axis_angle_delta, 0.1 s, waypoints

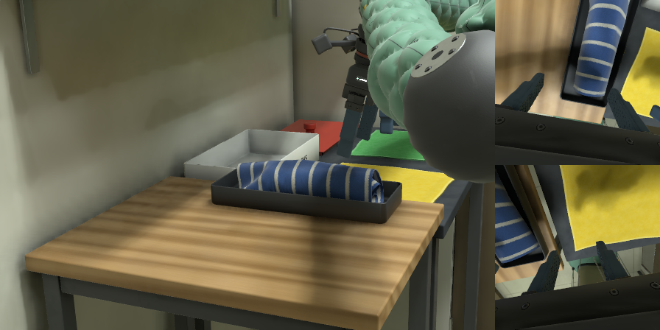R 484 148 975, 0 0 -100, 23 -97 0, 55. L 456 318 985, 24 5 -97, 25 -97 1, 95. Camera -98 1258 1260, 61 -74 -28, -78 -62 -4

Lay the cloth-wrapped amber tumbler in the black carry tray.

right position: 0.1 0.0 0.0; rotation: 0.09 -0.05 -0.99 0.6
left position: 0.0 0.0 -0.1; rotation: -0.06 1.00 0.03 0.6
